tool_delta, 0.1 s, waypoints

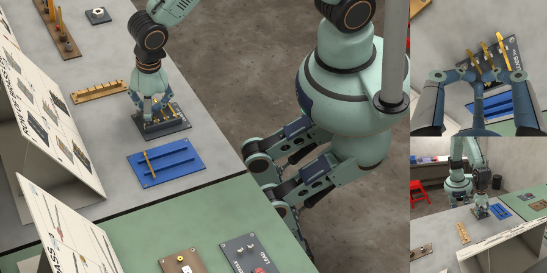R -97 1174 1250, 0 100 1, 85 1 -53, 11, tips 0 -14 133, 12 7 133, -11 7 133. Camera 2005, 2 71 71, 100 -4 0

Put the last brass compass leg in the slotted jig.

R445536491500500498505t500498500i503501500m497502500
